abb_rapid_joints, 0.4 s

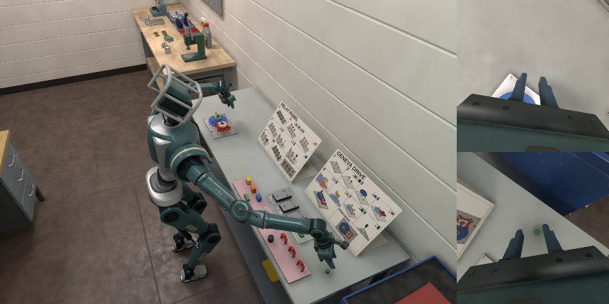R joints 59 66 -34 36 -121 69 5, 475 -764 93, 34 -30 -89, -66 -75 0, 40. L joints 66 71 -64 94 -116 77 49, 526 468 103, 37 19 -91, 45 -89 -1, 26. Torso joints 392. Base. Camera -159 -1205 1270, 28 70 -66, 93 -37 -1
T_ROB_R: MoveAbsJ [58.7,65.9,-33.9,36.4,-121.2,68.5,5.0], vmax, fine, tool0;
T_ROB_R: g_MoveTo 39.6;
T_ROB_L: MoveAbsJ [66.1,70.9,-64.4,93.7,-116.2,77.1,49.1], vmax, fine, tool0;
T_ROB_L: g_MoveTo 25.8;
Set_torso [392.1];
Set_base [0.0,0.0,0.0];

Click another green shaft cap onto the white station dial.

T_ROB_R: MoveAbsJ [57.4,65.6,-33.8,36.0,-120.6,67.2,4.9], vmax, fine, tool0;
Set_base [-0.1,0.1,0.0];
